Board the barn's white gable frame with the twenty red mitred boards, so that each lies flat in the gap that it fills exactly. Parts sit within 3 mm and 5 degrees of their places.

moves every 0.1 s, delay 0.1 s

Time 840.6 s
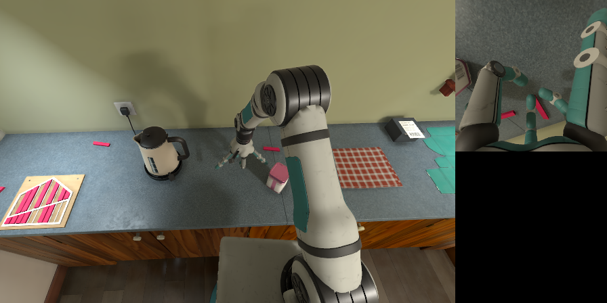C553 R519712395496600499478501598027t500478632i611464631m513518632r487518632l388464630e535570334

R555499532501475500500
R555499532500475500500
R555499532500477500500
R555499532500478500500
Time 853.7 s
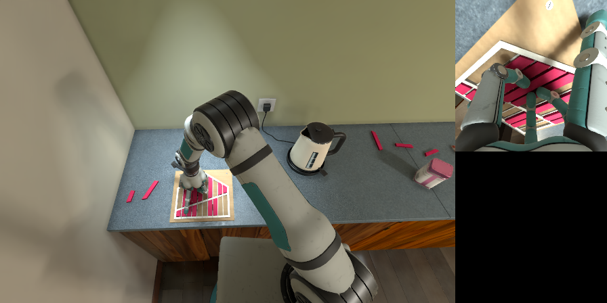C553 R463724361500600498600500505019t500482633i610464632m510515632r490514632l390465632e498575320

Rt500496500m502503500r498503500
Ri502500498l498499498
Rm502502500r498502500
R501497499i503499498l497499497
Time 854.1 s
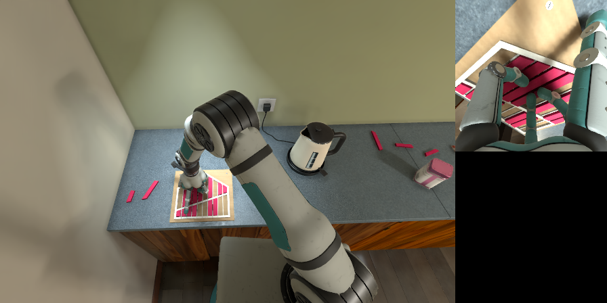C553 R463724361500600498600500505025t500479633i610464632m512517632r488517632l390465632e498575320

R502492500i504499496
R506486507500498500500i503499497l497499497
R513482518500494500500
R520481531500487500500l497499497
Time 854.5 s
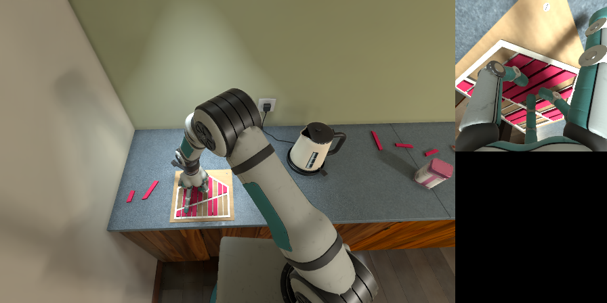C553 R465720363500600498600500508027t500478633i612464630m513517632r487517632l390464631e502572320

R527486543500480500500
R532491550501474500500
R534496553502470500500
R534497554502467501500
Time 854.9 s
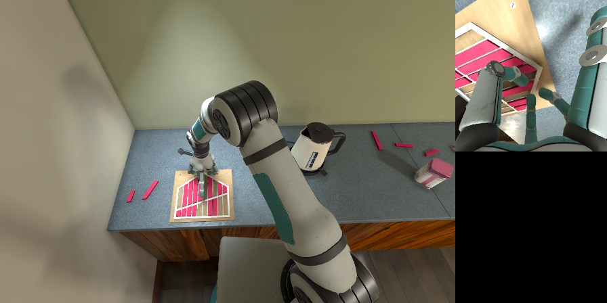C553 R476715383500600498592500539027t500478633i613463629m513517632r487517632l389464631e510575328

R535499553501465501500
R534499554502465501500
R534499554502466501500
R534499553502467501500
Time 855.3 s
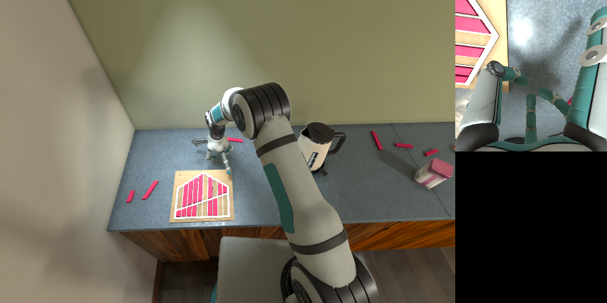C553 R491715407499600500561501579027t500478633i613463629m513517632r487517632l389464631e519584337

R534502553501470500500
R531506548501475500500
R525511539501481500500
R517513527501487500500
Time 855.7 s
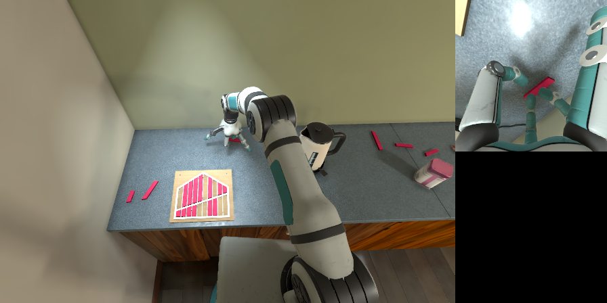C553 R504717428498600500524501597027t500478633i613463629m513517632r487517632l389464631e527602345

R509513513501494500500
R504509504
R502504500501500500500
R501500499
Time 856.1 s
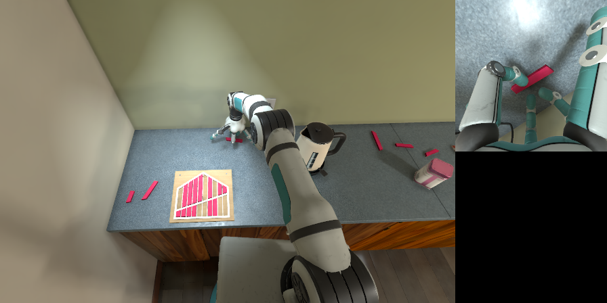C553 R508722434498600500516500599027t500478633i613463629m513517632r487517632l389464631e528610347

hold
hold
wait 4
R500503498
R499507499
